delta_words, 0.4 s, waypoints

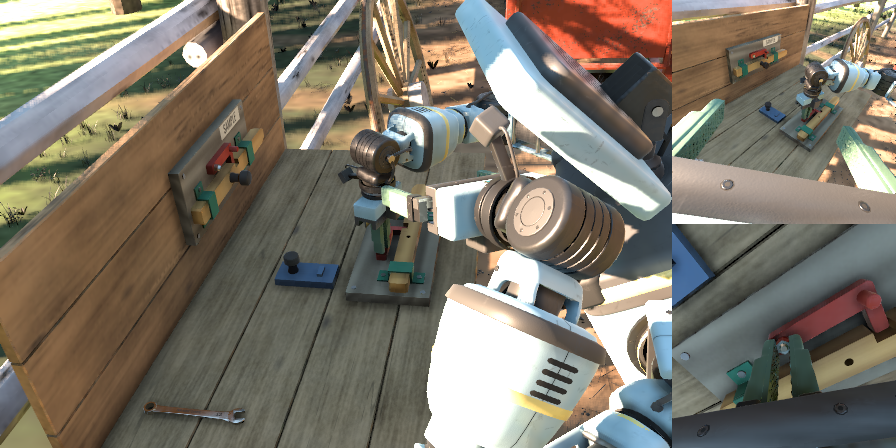R 24 759 1083, 1 100 0, 53 0 85, 12. L 82 374 634, -38 29 88, 93 12 36, 110. Base. Camera 812, -5 54 84, 100 9 0

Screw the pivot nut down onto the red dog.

R left 1 up 1 away 1 tipaway 1 cw 48 close 12 L right 0 B500500500
